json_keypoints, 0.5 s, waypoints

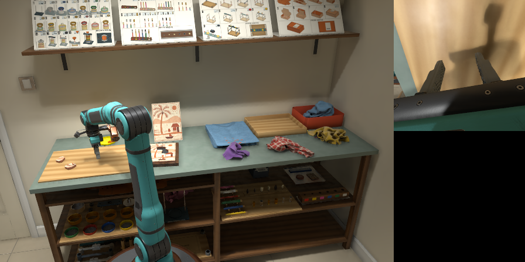R 293 525 68, 1 -1 -100, 59 81 0, 57. Base. Camera -784 -725 905, 79 45 -42, 48 -88 -3
{"arm": {"points": [292.7, 526.3, 188.4, 270.7, 494.1, 68.5, 316.2, 556.4, 68.2]}, "base": [0.0, 0.0, 0.000]}

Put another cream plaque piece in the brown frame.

{"arm": {"points": [189.0, 634.7, 177.0, 174.6, 599.2, 56.9, 203.5, 670.6, 57.0]}, "base": [-0.1, 0.1, 0.000]}
